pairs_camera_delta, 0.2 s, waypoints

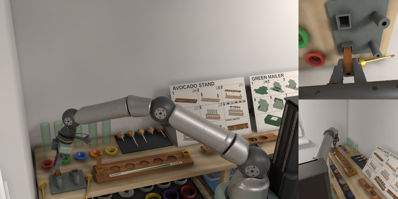R -381 269 1461, -35 88 33, 31 44 -85, 18. Base. Camera 985, 3 -89 -45

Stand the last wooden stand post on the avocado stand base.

position x=+1 y=-17 z=-9 rotation rx=+0.4 ry=-0.3 rz=-0.5 grip=-18 | base forward=+0 left=+0 turn_left=+0.0
